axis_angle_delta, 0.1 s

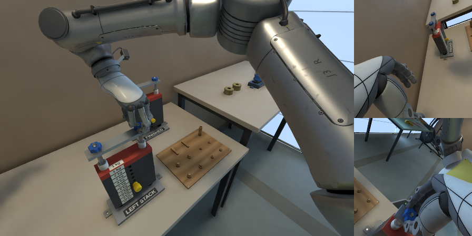R 492 29 302, 0 0 -100, -75 -66 0, 20, tips 15 30 134, 26 66 135, 7 66 135, -11 44 67. L 535 419 372, -1 0 -100, -91 42 0, 62, tips 12 -12 134, 26 -90 135, 7 -90 135, -11 -43 71. Base. Head -11 36. Camera 141 -13 572, 79 -16 -59, -19 -98 0

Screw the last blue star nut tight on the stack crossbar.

right position: 0.0 -0.1 0.0; rotation: 0.00 0.00 -1.00 26.5; gripper: 0.4; thumb: 0.1 1.9 -0.5; index: -0.2 -1.1 -0.4; middle: -0.1 -1.0 -0.4; ring: 0.0 0.0 -0.3
left position: 0.0 0.0 0.0; rotation: 0.94 0.25 -0.24 0.1; gripper: 6.1; thumb: -0.1 0.0 0.0; index: 0.0 0.0 0.0; middle: 0.0 -0.1 0.0; ring: 0.0 0.0 0.0
base: 0.0 0.0 0.0
